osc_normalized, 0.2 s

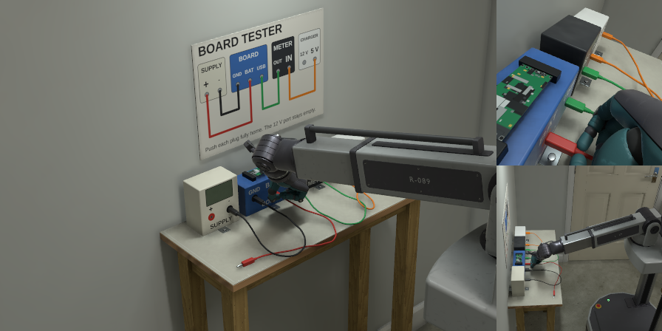R 727 -20 34, 34 7 -94, -10 -99 -11, 0, tips 17 36 103, 20 55 103, 6 36 85, -9 31 77, -18 32 69. Base. Camera -550 1185 1041, 67 -58 -46, -67 -74 -4

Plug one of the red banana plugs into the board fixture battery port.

[0.012, 0.000, -0.005, 0.000, 0.000, 0.000, 0.99, 0.000, 0.023, -0.008, 0.000, -0.016, -0.015, 0.000, -0.002, -0.008, 0.000, 0.000, 0.000, 0.007, 0.000, -0.007, 0.000, 0.000, 0.000]
